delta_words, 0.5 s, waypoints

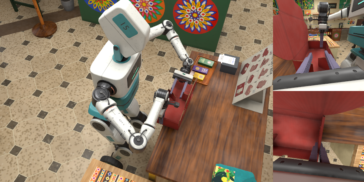R 128 1359 839, 4 100 -2, -42 0 -91, 8. L 229 1320 1012, -39 20 -90, -92 -12 37, 55. Base. Camera 2233, -2 78 62, 100 2 0

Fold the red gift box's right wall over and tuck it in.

R right 1 down 24 away 1 tipleft 1 close 8 L right 1 down 6 away 1 tipaway 1 open 1 B500500500
